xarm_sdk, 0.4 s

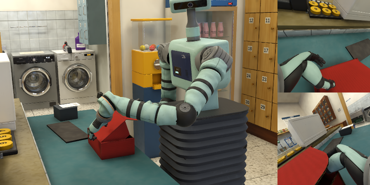R 425 -112 97, 88 38 -29, 40 -92 0, 0, tips 11 33 104, 14 46 106, 5 37 55. L 525 71 119, -42 -72 -56, -79 0 61, 55, tips 13 -6 104, 18 -73 105, 3 -73 105. Base. Camera 875 1444 588, -35 -91 -21, -93 37 -2
right.set_servo_cartesian([425.5, -111.8, 97.2, 179.8, -73.2, 23.8])
right.set_gripper_position(0)
right.move_thumb(10.9, 32.5, 104.0)
right.move_index(14.1, 46.0, 106.3)
right.move_middle(5.3, 37.1, 54.9)
left.set_servo_cartesian([524.6, 71.3, 119.5, 132.5, -34.5, -58.0])
left.set_gripper_position(577)
left.move_thumb(12.5, -5.8, 104.1)
left.move_index(17.7, -73.1, 105.1)
left.move_middle(3.3, -73.2, 105.2)
base.move(0.0, 0.0, 0.0)

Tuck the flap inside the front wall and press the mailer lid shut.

right.set_servo_cartesian([425.4, -110.7, 96.0, 180.0, -73.0, 23.9])
right.move_thumb(10.7, 38.6, 102.0)
right.move_index(15.0, 38.8, 104.0)
right.move_middle(5.4, 37.7, 54.7)
left.set_servo_cartesian([526.4, 0.2, 107.3, 132.7, -33.9, -58.5])
left.set_gripper_position(578)
left.move_thumb(12.6, -5.8, 104.1)
left.move_index(17.7, -73.2, 105.1)
left.move_middle(3.3, -73.3, 105.3)
